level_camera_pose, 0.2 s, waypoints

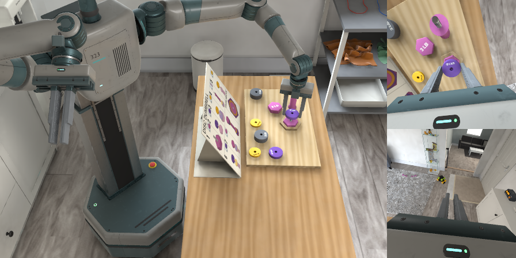R -329 622 582, -5 51 -86, -100 -1 5, 14. L 372 1207 1235, 0 100 0, 95 0 -31, 57. Base. Camera 1290, -4 72 69, 100 5 0
R418655396495551414400499505014 L593802559500600500595500469057 B500500500

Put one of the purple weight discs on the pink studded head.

R418655396495552415400498504014 L593803559499600499595500468047
